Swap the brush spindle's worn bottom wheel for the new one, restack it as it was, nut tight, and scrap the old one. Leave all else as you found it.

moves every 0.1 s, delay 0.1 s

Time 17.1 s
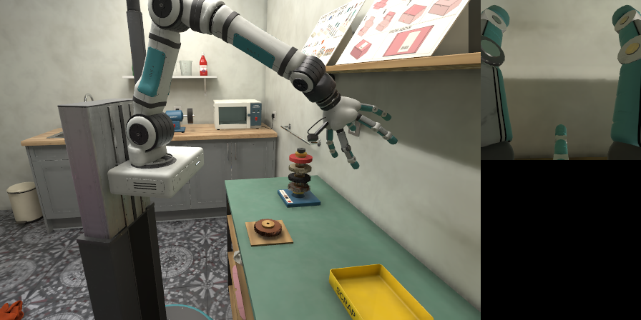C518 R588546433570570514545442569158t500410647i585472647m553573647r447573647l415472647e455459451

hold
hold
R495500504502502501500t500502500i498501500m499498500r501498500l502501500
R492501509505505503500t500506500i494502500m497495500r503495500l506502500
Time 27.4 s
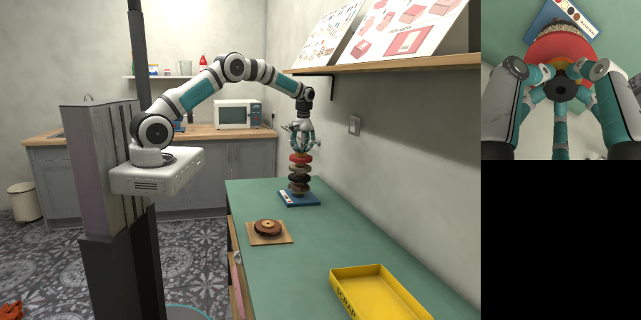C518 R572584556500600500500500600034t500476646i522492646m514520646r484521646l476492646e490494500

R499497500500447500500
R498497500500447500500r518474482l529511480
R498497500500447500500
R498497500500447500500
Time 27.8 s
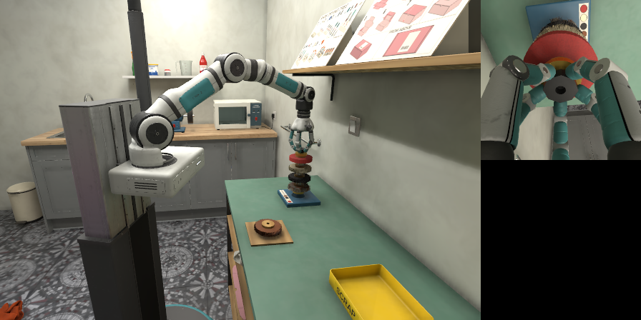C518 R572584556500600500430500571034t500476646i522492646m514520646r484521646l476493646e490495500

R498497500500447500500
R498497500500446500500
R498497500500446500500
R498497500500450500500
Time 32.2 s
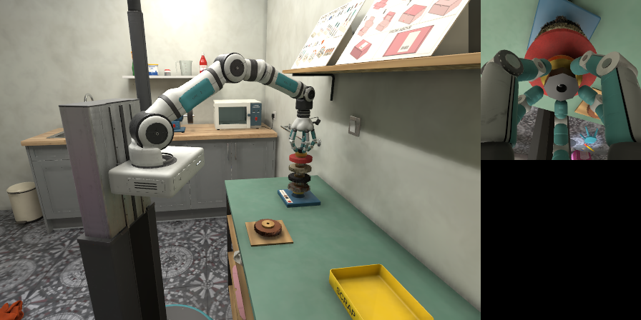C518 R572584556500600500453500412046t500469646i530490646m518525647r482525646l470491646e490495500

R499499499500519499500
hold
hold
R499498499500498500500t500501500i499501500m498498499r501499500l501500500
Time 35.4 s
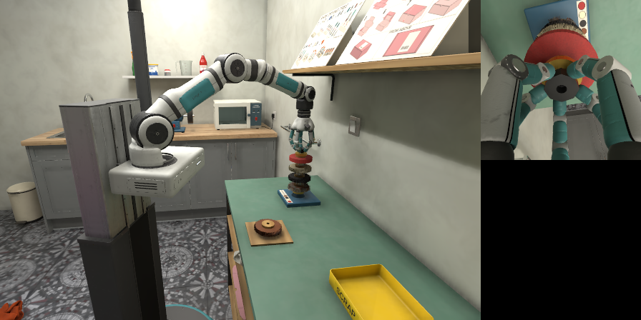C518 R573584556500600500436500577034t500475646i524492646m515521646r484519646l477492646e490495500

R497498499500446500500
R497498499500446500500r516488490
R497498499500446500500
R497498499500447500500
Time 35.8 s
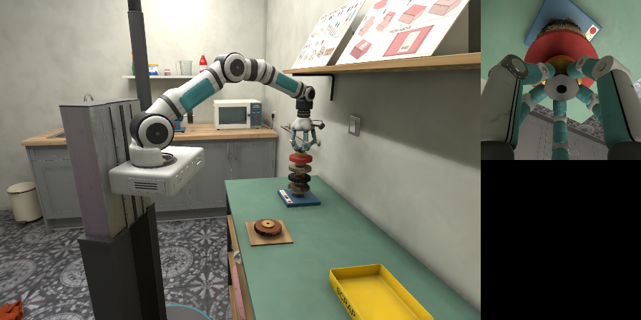C518 R573584556500600500400500508034t500475646i524492646m515521646r484520646l477492646e490495500

R497498499500460500500
R498498499500481500500
hold
hold
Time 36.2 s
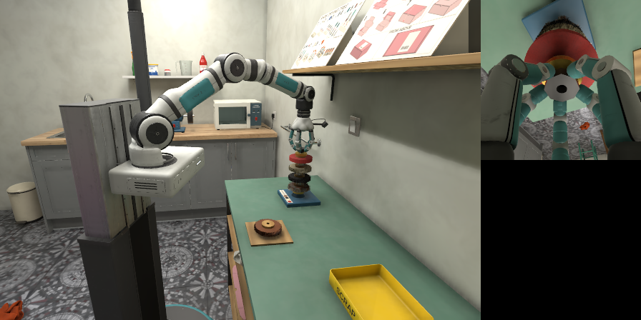C518 R572584556500600500407500463034t500475646i525492646m515521646r484520646l477493645e490495500

R498498498500501500500t500508497i489506495m492490495r511491494l510503496
R498498498500502500500t500502499i497502499m497497499r504497499l503501499
R498498498500504500500t500499500i501500500m500501500r500501500l499500500
R498498498500508500500
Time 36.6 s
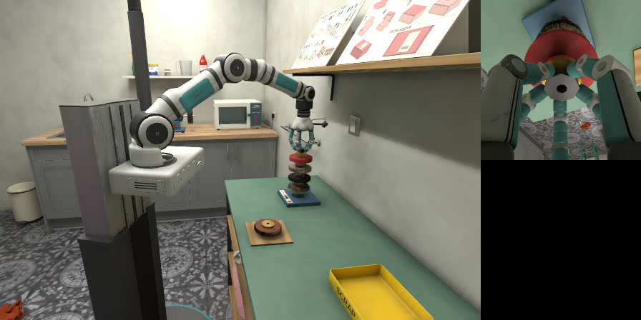C518 R572584556500600500407500464035t500475646i525491646m516521646r484520647l477492646e490495500

R498499498500524500500t500500499m500501499r500501499l500500499
R498499499500542500500t500499499i501501499r500501499l500499499
R498499499500552500500t500497500i503500500m502503500r498502500l498498500
R498499499501554500500t500497500l498498499
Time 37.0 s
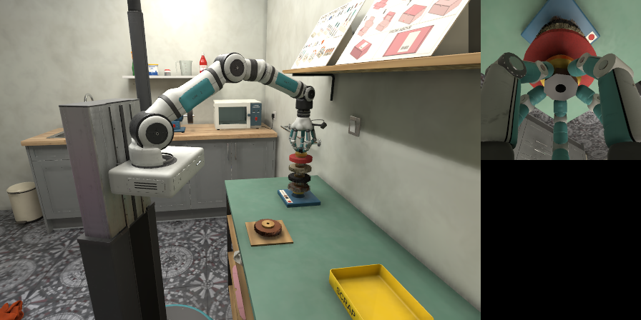C518 R572584556500600500400500508039t500472646i527491646m516522646r483522646l474492646e490495500

R499499499500554500500
R499498499500554500500t500499500i501500500r499501500
R499499499500553500500r499502500l499500501
R498499499500553500500l498500501
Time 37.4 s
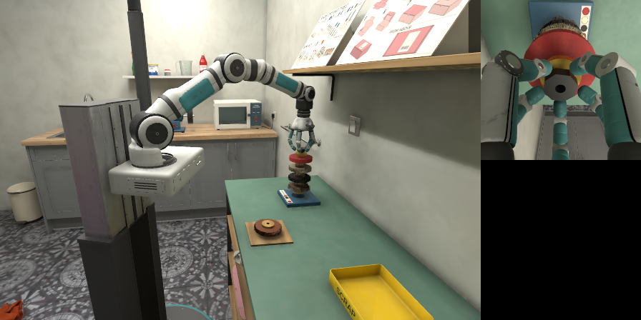C518 R572584556500600500435500576044t500470646i529490646m518525646r482523647l472491645e490495500

R498499499500554500500r500502500
R498498499500554500500i501500500m501501500
R499498499500553500500
R499499499500553500500t500499500
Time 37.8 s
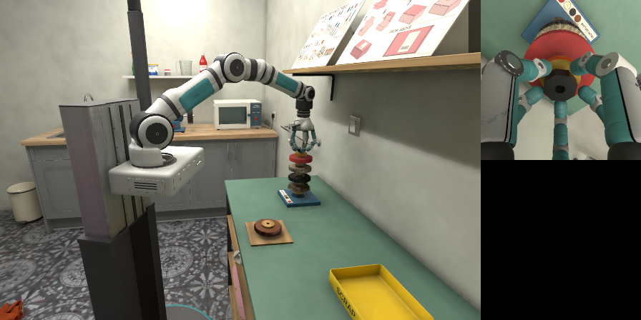C518 R572584556500600500508500600046t500470646i529490646m518525646r481525647l471491646e490495500

R499499499500554500500
R499499499500554500500
R498499499500553500500
R498499499500553499500
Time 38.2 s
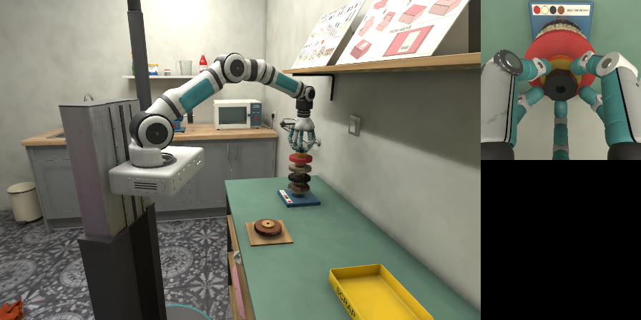C518 R572584556500600500577500564047t500469646i530490646m519526646r481525647l471491646e490495500

R499498499500554499500
R499498499501554500500
R499499499501553500500
R498499499501553500500
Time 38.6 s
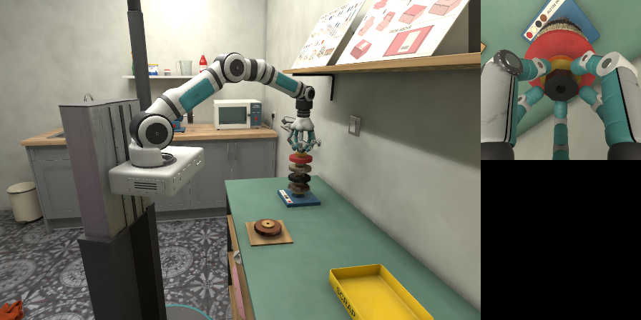C518 R572584556500600500600500491047t500469646i530490646m519526646r481525647l471491646e490495500

R498499499500554500500
R499498499500554500500
R499499499500553500500
R498499499500553500500
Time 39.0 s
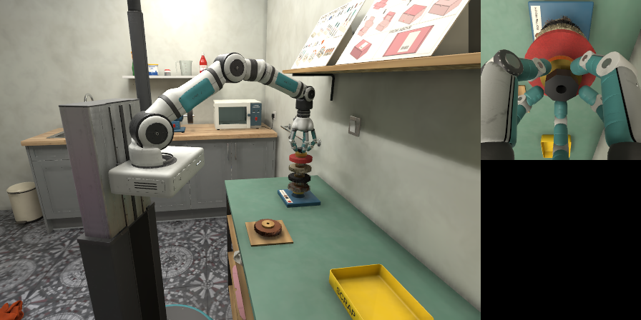C518 R572584556500600500564500423047t500469646i530490646m519526646r481525647l471491646e490495500

R498499499500554500500
R498498499500554500500
R499498499500553499500
R499499499500553499500
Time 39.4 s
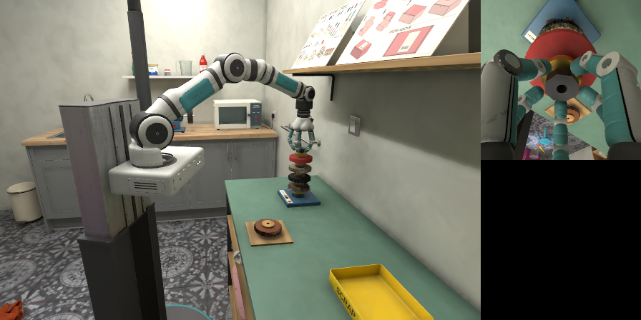C518 R572584556500600500491500400047t500469646i530490646m519526646r481525647l471491646e490495500

R498499499501553500500
R498499499501540500500
R499498499500519500500
hold
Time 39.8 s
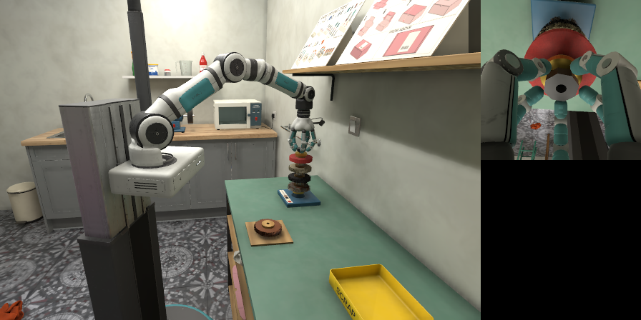C518 R572584556500600500433500426047t500469646i530490646m519526646r481525647l471491646e490494500

hold
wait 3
R499499498
hold
hold
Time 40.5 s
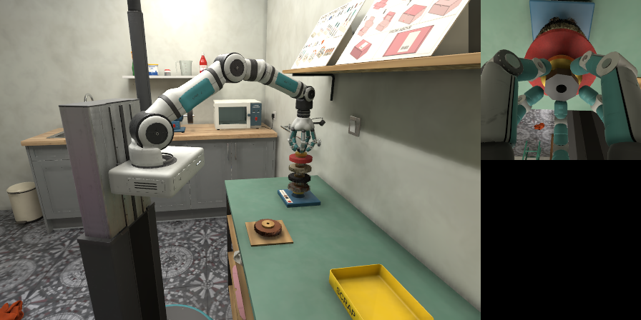C518 R572584556500600500432500426047t500469646i530490646m519526646r481525647l471491646e490495500

R498499499
hold
Rt500501500i499500500m499499500r501498500l501500500
R499499499500499500500t500504500i496501500m497497500r503496500l504501500
R499499499500498500500
R499499499500497500500t500504500i496501500m498497500r503496500
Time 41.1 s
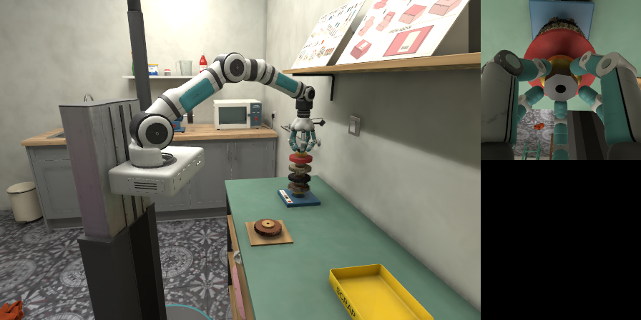C518 R572584556500600500433500426044t500470646i529490646m518525646r482524647l472491646e490495500

R498498499500491499500t500504500i496502500m498496500r503496500l504501500
R498498499500474499500i501500500m498496500r501498500l499500500
R498499499500457500500t500499500m497497500r500500499
R499499499500448500500t500502499i495501498m498498499r503496498l503501499
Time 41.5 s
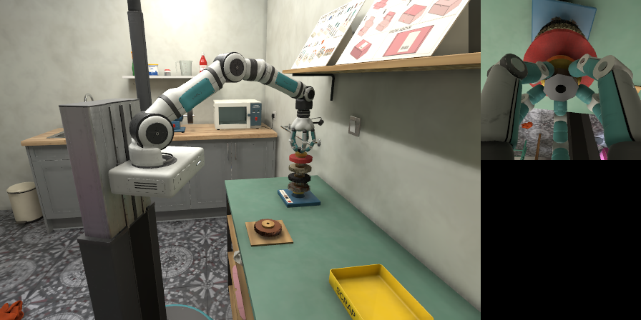C518 R572584556501600500441500419037t500473646i527492647m516521646r484521647l474492647e490494500

R499499499500446500500t500507497i487504495m495493496r508491495l511503496
R498498500500446500500t500513494i482505492m492487492r513486491l517505492
R498498500500447500500t500514494i482506491m491485491r513485490l517505492
R498498499500447500500
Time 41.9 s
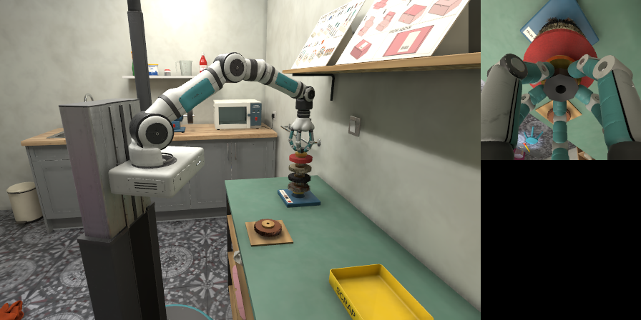C518 R572584556500600500522500402035t500474646i526492646m514521646r484520646l476493646e490495500

R498498499500446500500
R498498499500446500500
R498498499500446500500t500512494m491485491
R498498499500447500500
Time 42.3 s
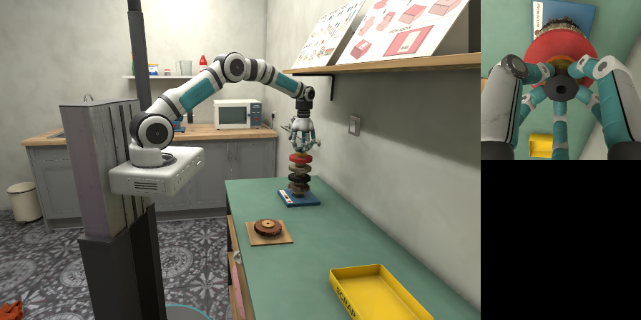C518 R572584556500600500584500446034t500475646i525492646m514520646r484520646l477493645e490494500

R498498499500447500500
R498498499500446500500
R498498499500446500500
R498498499500447500500
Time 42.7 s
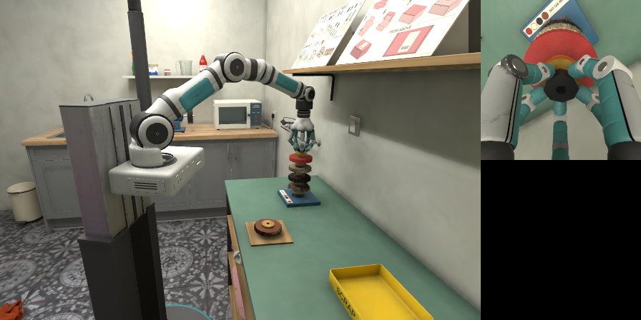C518 R572584556500600500598500522034t500475646i525492646m514520646r484520646l476493645e490494500

R498498499500447500500
R498498499499446500500m492484491r514486491
R498498499499446500500
R498498499500446500500
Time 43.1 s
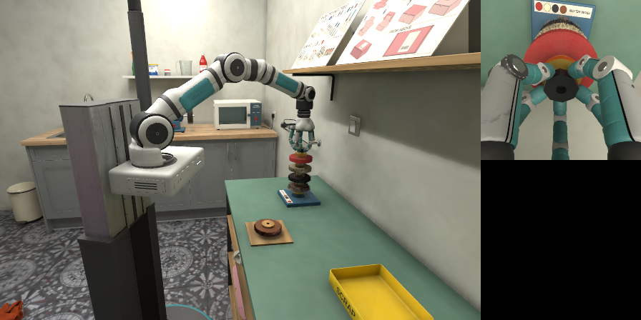C518 R573584556500600500554500584034t500475646i525492646m514520646r484520646l476493646e490495500

R498498499500447500500
R497498499500447499500
R497498499500446499500
R498498499500446500500
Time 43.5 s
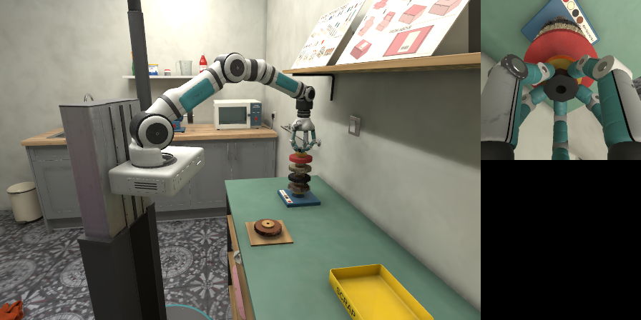C518 R572584556500600500479500598034t500475646i525492646m514520646r485520646l476493646e490494500

R498498499499446500500
R498498498500447500500
R498498498500447500500
R498498498500446500500i483507491l516503492
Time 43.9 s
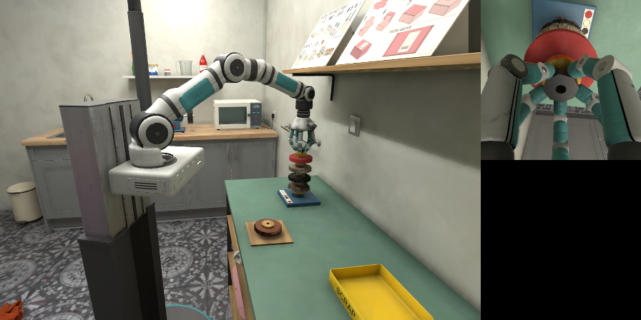C518 R572584556500600500416500554034t500474646i525492646m514520646r485520646l476493646e490494500

R498498499500446500500
R498498499500447500500
R499498499500462499500
R499498499500483499500
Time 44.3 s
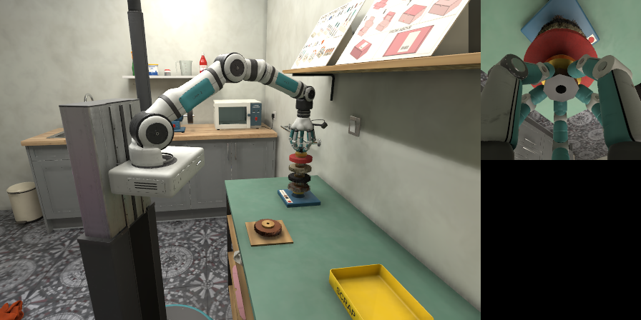C518 R572584556500600500402500479034t500474646i525492646m515520646r485519646l477493646e490495500

hold
hold
hold
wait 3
R499497499500501500500t500508497i489505495m494490495r509491495l511501496
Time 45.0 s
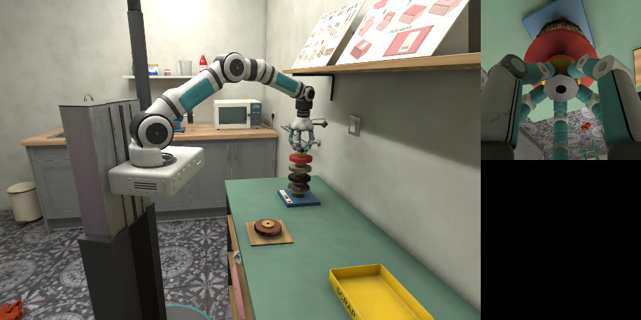C518 R572584556500600500407500464034t500475646i525492646m515520646r485520646l477493646e490494500

R499497499500502500500t500502499i497501499m499497499r502498499l503500499
R499498499500504500500t500499500i501500500m500501500r499500500l499500500
R499498499500508500500
R499498499500524500500t500499500m500500499r500500499
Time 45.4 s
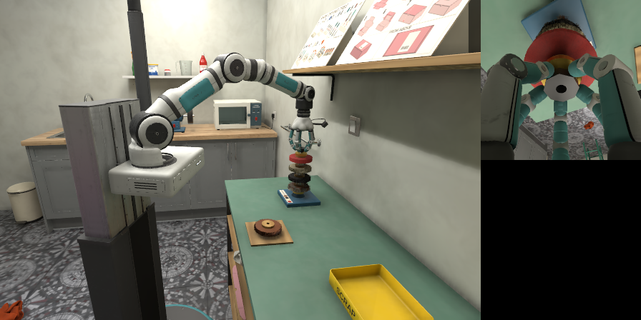C518 R572584556500600500405500469037t500473646i527491647m516521647r484521647l475493646e490495500

R499499499500542500500i501500499m500500499r500500499l500499499
R498499499500551500500t500497500i503499500m501502500r498503500l498498500
R498499499500553500500i503499500m501503500r498503500
R499498499500554499500i501500500r498502500l498498499
